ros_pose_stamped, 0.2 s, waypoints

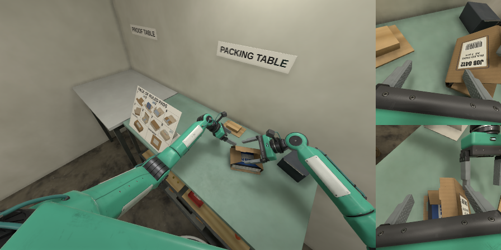R 578 -189 1032, 8 75 -66, 97 8 21, 100. L 711 -133 977, 9 -81 -57, -97 -21 15, 100. Base. Camera 138 15 1592, 71 15 -69, 21 -98 0
right_pose: {position: {x: 0.5783, y: -0.1886, z: 1.0321}, orientation: {x: -0.586, y: -0.697, z: -0.343, w: 0.229}}
right_gripper: {position: 0.0998}
left_pose: {position: {x: 0.7109, y: -0.1333, z: 0.9768}, orientation: {x: 0.712, y: -0.529, z: 0.314, w: 0.339}}
left_gripper: {position: 0.1001}
base: {forward: 0.0000, left: 0.0000, turn_left: 0.000}

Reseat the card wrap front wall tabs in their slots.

right_pose: {position: {x: 0.5570, y: -0.1973, z: 1.0486}, orientation: {x: -0.601, y: -0.682, z: -0.350, w: 0.224}}
left_pose: {position: {x: 0.6940, y: -0.1334, z: 0.9742}, orientation: {x: 0.711, y: -0.530, z: 0.309, w: 0.344}}
left_gripper: {position: 0.1002}
